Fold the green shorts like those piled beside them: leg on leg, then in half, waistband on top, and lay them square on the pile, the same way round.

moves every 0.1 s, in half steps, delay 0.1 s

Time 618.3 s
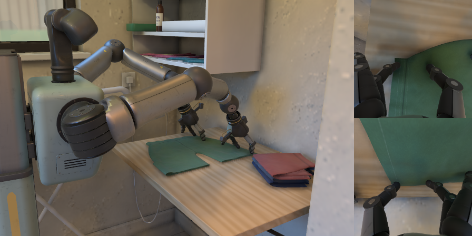C515 R573617579538588530438500578056t500462645i523603629m500536647r477603629e513536491 L526618617542587526552499415056t500538645i523400632m500464647r477400632e431520612

R496506502m500495500 L502504491i500497497r500497497
R494506503t500505500m500495500 L501506493t500495500m500505500
R493506502t500505500m500495500 L501506493t500495500m500505500
R493506502t500505500m500495500 L501506493t500495500m500505500
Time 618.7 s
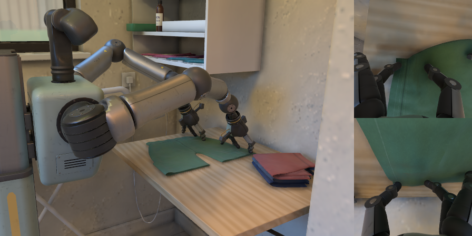C515 R572617579538588530438500578049t500466645i523603629m500532647r477603629e512536492 L527618616543587526552499415049t500534645i523401632m500467647r477401632e431520612

R494506503t500506500m500495500 L501506493t500495500m500505500
R494506503t500506500m500495500 L501506493t500495500m500505500
R494506503t500506500m500495500 L501506493499500501500t500495500m500505500
R494506503t500506500m500495500 L501506493t500495500m500506500
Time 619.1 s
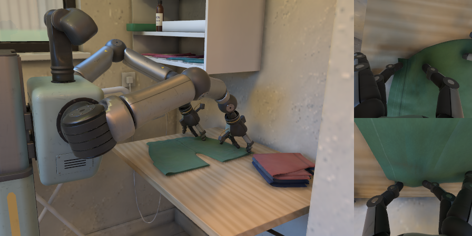C515 R572617580538588530438500578040t500470645i523603629m500527647r477603629e512536493 L527618615543587525552499415040t500529645i523401632m500471647r477401632e432520611

R493506505t500506500m500495500 L501506493t500495500
R492506503t500506500m500495500 L501506493t500495500m500506500
R492506503t500506499m500495500 L501506493t500495500m500505500
R494506503t500506499m500495500 L501506493t500495500m500505500
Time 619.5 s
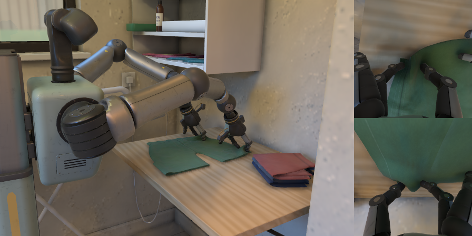C515 R571617581538588530438501578031t500474645i523603629m500522647r477603629e511536494 L528618614542587525552499415031t500524645i523401632m500475647r477401632e433520611

R494506503t500506500m500495500 L501506493t500495500m500505500
R494506503t500505500m500495500 L501506493t500495500m500505500
R493506502t500505500m500495500 L501506493t500495500m500505500
R493506502t500506500m500495500 L501506493t500495500m500505500
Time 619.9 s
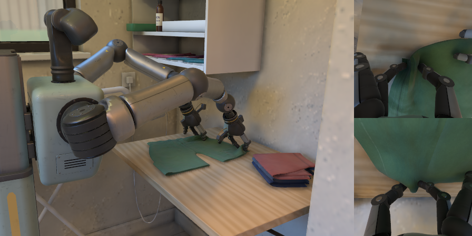C515 R570617582538588530438500578020t500479645i523603629m500517647r477603629e510537494 L529618613542587525552499415022t500519645i523401632m500479647r477401632e434520611

R494506503m500495500 L501506493t500495500m500505500
R494506503t500505500m500495500 L501506493t500495500m500505500
R493506502t500506500m500495500 L500506494t500496500m500505500
Rm500495500 Lt500496500m500505500
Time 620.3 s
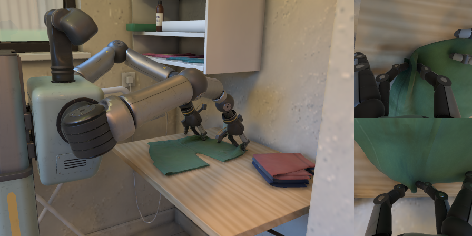C515 R569617583538588530438500578011t500484645i523603629m500512647r477603629e510537495 L529618612542587525552499415013t500514645i523401632m500483647r477401632e434521611

Rt500506500m500494500 Lt500495500m500505500
Rt500506500m500494500 Lm500505500
Rm500493499 Lt500495500m500505500
Rt500506500m500498499 Lt500494500m500506500
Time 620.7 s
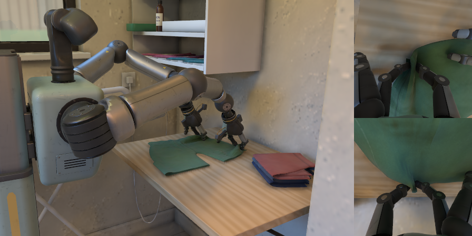C515 R569617584538588530438500578003t500488646i523603629m500510648r477603629e510537495 L529618612543587525552499415006t500512645i523401632m500488647r477401632e434521611

Rt500510495i500498502m500484492r500498502 Lm500506500
Rt500522488i500495505m500467480r500495505 L497506500t500497499m500504499
Rt500530480i500494505m500454465r500494505 Lt500484492i500498499m500523488r500498499
Rt500530480i500494505m500453464r500494505 Lt500473484i500501501m500539475r500501501
Ri500494505r500494505 Lt500467478i500505504m500545465r500505504
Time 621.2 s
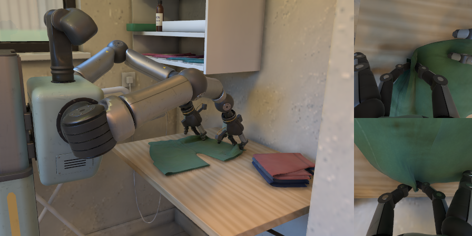C515 R569617584538588530438500578001t500491645i523599633m500509647r477599633e510537495 L529618612543587525552499415002t500510646i523401632m500490647r477401632e434521611

Ri500494505r500494505 Lt500468479i500506505m500545466r500506505
Ri500493505r500493505 Li500507505r500507505e502520510
R498500496500500500500 L499502499t500469480i500506504r500506504
R498492496501498499500 L499496499500500500500i500505503r500505503
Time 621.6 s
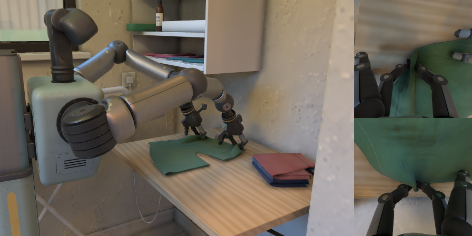C515 R569617584538588530438500578000t500491645i523594637m500509647r477592638e510537495 L529618612542587525552499415000t500508645i523406636m500490647r477406637e434522612

R498480496504496498500i500495503r500497502e512496484 L497490497501500499500i500506504r500506504
R498468493507496498500i500495503r500497502e518492478 L496482496i500507504m500544467r500507504
R495458490507496498500i500496503 L494474495503500497500t500474485i500507504m500538475r500507504
R491452489508494500500i500495502r500499500 L494470495503500494500t500480490i500506503m500531483r500506503
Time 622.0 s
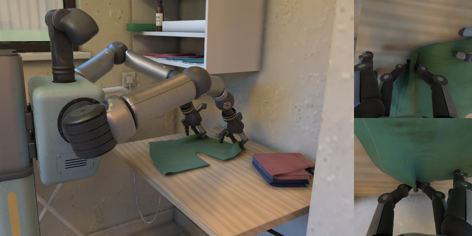C515 R569614584537586533436498577000t500491645i523588640m500509647r477587641e512535491 L529617612543587525552499415000t500508645i523414641m500490647r477414641e433522612

R488450489508494500500i500498501 L491470495t500484493i500505502m500525488r500505502
R484450488510494498500r500499500 L490470493503500497500
R481450485511494500500i500497501r500496502 L488468492504500496500i500503501r500503501
R478450482511494500500i500497501r500495502 L485470489504500496500i500503501r500503501
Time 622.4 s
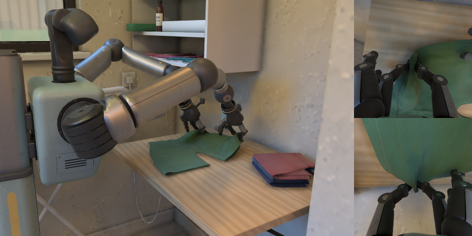C515 R566603582537584541433494574000t500491645i523585642m500509647r477586642e516528482 L528610611546585527552499415001t500509645i523421645m500490647r477421645e430519612

R474448481508494500500i500497501r500495502 L484470488504500496500i500502501r500502501
R469452480504496498500i500496502r500496502 L481472488503502497500
R468456479r500497501 L480472487t500484492
R465458479e492468479 L480474487e485496505
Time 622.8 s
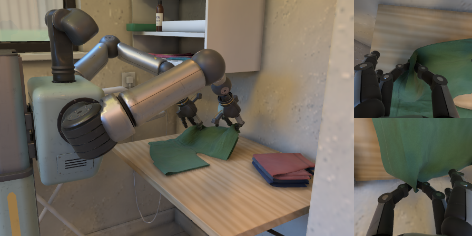C515 R561593579536581547430490570000t500491645i523581644m500509647r477580644e519521472 L525604609548583529552499414001t500509645i523423645m500490647r477423645e425515612

R464460475 L478476485i500499500r500499500e485496505
R461464472499502501500 L477478484
R458466472499504501500 L475478483
R455468472500504500500e485466484 L474480481499500501500
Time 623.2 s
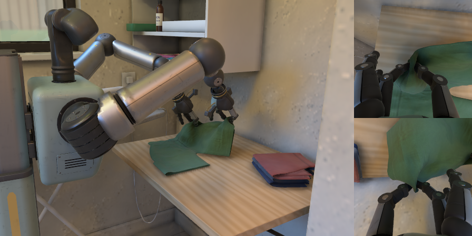C515 R553584574536581547430490571000t500491645i523578645m500509647r477578645e517514467 L520599606549583528551499414001t500509645i523422645m500490647r477422645e421513613

R454472471500504500500e484466482 L472484480i500500499r500500499
R452474469499504501500 L472486480499500501500
R451480468497506500500 L471486481
R451482468496506499500 L471488481
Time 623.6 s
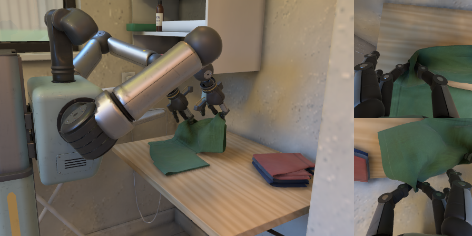C515 R543578568537581546432490573000t500491645i523578645m500509647r477578645e514507462 L514596603548583528551499414001t500509645i523423645m500490647r477423645e417511613

R452486469496506499500 L471492481499500501500
R454490471497506500500 L471494481
R456494471497506500500e487482496 L474496481500500503500i500500501r500500501
R459496473496504499500e484482499 L478496482500502503500
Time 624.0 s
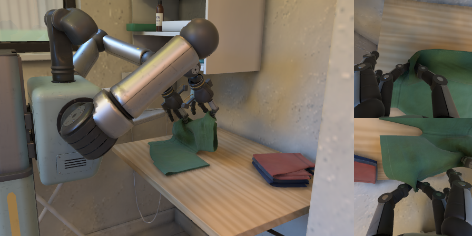C515 R533575562540581542436492576000t500491645i523578645m500509647r477578645e512502459 L508594599548584527551499414001t500509645i523422645m500490647r477422645e413509613

R464498477496504499500e489486500 L481498485
R469500480497504500500 L481500488499500501500i500501500r500501500
R481500485 L488498492
L496498496
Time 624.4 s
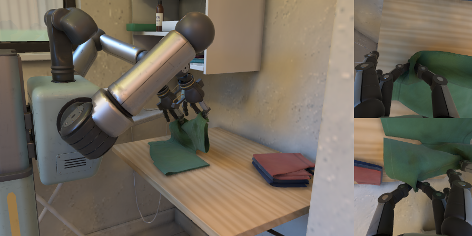C515 R525575557542582539438494578000t500491645i523578645m500509647r477578645e509499459 L503594596547584526551499414001t500509645i523422645m500490647r477422645e411508613

hold
R499498499
hold
hold
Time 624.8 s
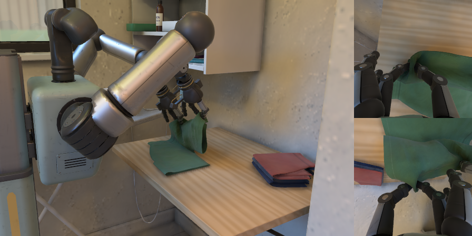C515 R524575556542582539438494579000t500491645i523578645m500509647r477578645e509499459 L503594596546585526551499414001t500509645i523422645m500490647r477422645e410508613

L497498497
L497496497
R497498497
hold
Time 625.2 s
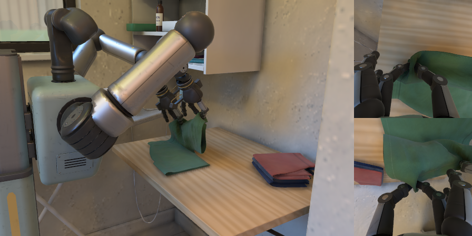C515 R524575557542582539438494578000t500491645i523578645m500509647r477578645e509499459 L503594596546585526551499414001t500509645i523422645m500490647r477422645e410508613

hold
R494504492 L497496494
R487510488503502500500 L494492492501500499500
R477510481 L487494488e495506506
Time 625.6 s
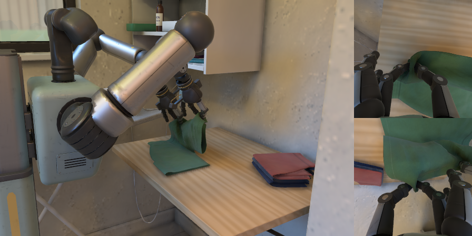C515 R523576556542582539438494578000t500491645i523578645m500509647r477578645e509499459 L503594596546585526551499414001t500509645i523422645m500490647r477422645e410508613

R465508476501504499500 L480500487e493508507
R459508473499504499500 L477504484
R456512473496504499500 L475504483499500501500
R455516472496506499500 L474508481
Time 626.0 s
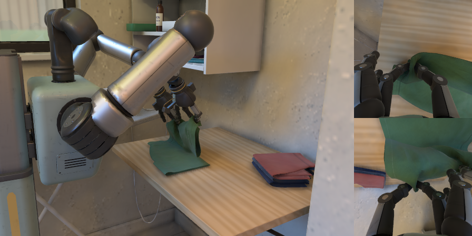C515 R517578552543582538440494580000t500491645i523578645m500509647r477578645e508498458 L499594593547584527551499414001t500509645i523422645m500490647r477422645e408509614

R454518471499506499500e484490515 L472510483
R456522471499506499500e484490515 L472510483
R456526471497506500500e484492520 L474512481499502501500
R458528472497504500500e477488522 L478514482
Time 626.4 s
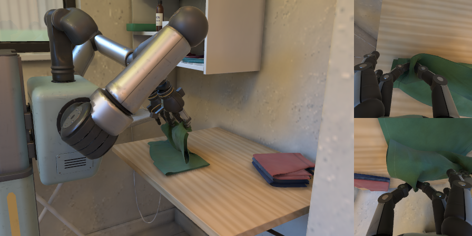C515 R507583546545582535444496582000t500491645i523578645m500509647r477578645e505496461 L493596590546585526551499414001t500509645i523422645m500490647r477422645e407509614

R461530475497504500500e470482521 L478518485
R465534476499504501500e475490524 L478518485
R465536476500504500500 L478520485500500503500
R469538477500504500500 L482522487
